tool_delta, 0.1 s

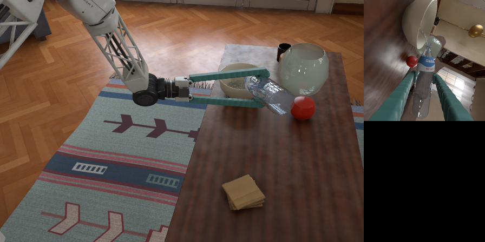R 246 701 931, 99 8 6, 5 -94 34, 79. Camera 878, -4 67 74, 100 5 0

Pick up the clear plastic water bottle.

R500509502499501494491
